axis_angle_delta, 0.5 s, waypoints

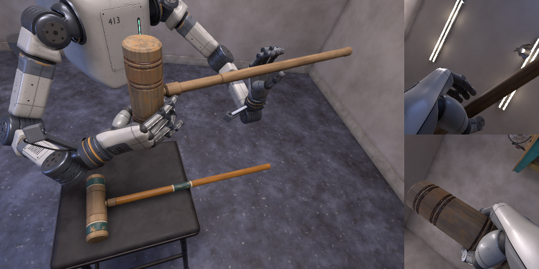R 393 -137 967, -28 91 32, 95 21 23, 34, tips 16 27 123, 20 94 127, 4 59 125, -12 74 122, -28 103 103. L 510 158 996, 58 -26 78, 75 -22 -63, 40, tips 15 -19 125, 21 -74 126, 4 -75 125, -13 -75 122, -28 -77 109. Camera 671 -355 1245, -38 56 -73, 75 66 12

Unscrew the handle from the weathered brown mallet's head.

right position: 0.0 0.0 0.1; rotation: 0.82 -0.57 0.01 0.8; gripper: 1.9; thumb: -0.2 1.7 -0.4; index: 0.1 -0.7 0.1; middle: 0.1 -0.9 -0.4; ring: 0.0 0.0 0.0; little: 0.0 0.0 0.0
left position: 0.0 0.0 -0.1; rotation: -0.93 0.10 0.35 1.4; gripper: 2.0; thumb: 0.0 -1.0 0.0; index: 0.0 1.3 0.0; middle: 0.0 1.0 0.0; ring: 0.0 1.2 0.0; little: 0.0 1.0 0.0
